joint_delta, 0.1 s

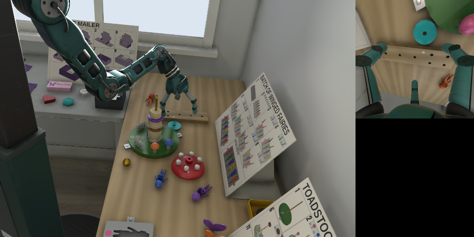R joints 14 23 83 -42 -84 -104, 535 -194 73, 17 -10 -98, 0 99 -10, 129, tips 0 -73 153, 63 36 152, -63 36 152. Torso joints 680. Base. Camera -464 -637 785, 75 33 -58, 46 -88 10

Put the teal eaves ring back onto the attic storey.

R500493447494545540499t500500499i500500500m500500500 B500500500
